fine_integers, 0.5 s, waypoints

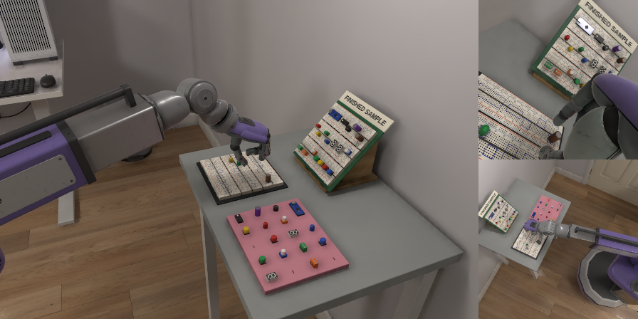R 677 367 873, 8 4 -100, 97 23 9, 12, tips 15 26 122, 15 69 123, 7 36 87, -9 32 79, -18 33 70. Camera 597 -387 1379, 5 83 -56, 100 -7 -1
67657,36742,87330,19199,24340,1358,1164,1488,2572,12209,1539,6880,12272,669,3592,8686,-862,3167,7874,-1760,3258,6995

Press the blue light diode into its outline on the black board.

78013,18427,85911,18653,25216,101,1122,1477,2563,12183,1537,6886,12271,668,3593,8645,-860,3149,7809,-1746,3284,7074
